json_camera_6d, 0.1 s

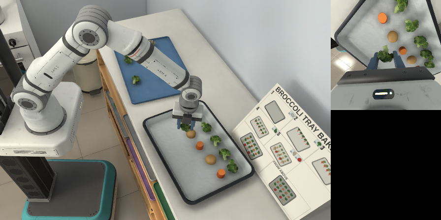R 80 66 1143, -4 62 78, 99 12 -5, 41. Base. Camera 1030, 4 -63 -78
{"arm": {"position": [0.080, 0.066, 1.143], "rotation": [0.121, -0.774, 0.622, 0.992, 0.119, -0.046], "gripper": 0.041}, "base": [0.000, 0.000, 0.000]}

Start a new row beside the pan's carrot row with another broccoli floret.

{"arm": {"position": [0.102, 0.105, 1.113], "rotation": [0.078, -0.776, 0.626, 0.996, 0.080, -0.025], "gripper": 0.037}, "base": [0.000, 0.000, 0.000]}
